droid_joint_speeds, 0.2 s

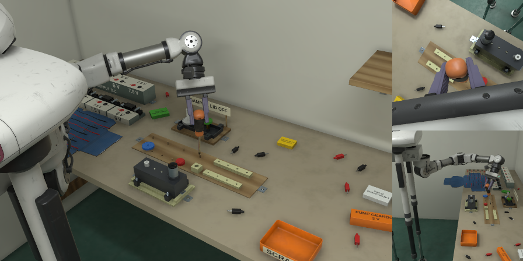R joints -38 94 84 83 54 99 -87, 725 -109 205, -42 -31 -85, -60 80 0, 31. Torso joints 642. Camera -229 -677 892, 72 44 -55, 49 -87 -6

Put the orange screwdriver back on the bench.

[0.47, 0.25, 0.11, 0.06, 0.33, -0.32, -0.34, 0.75, 0.001]
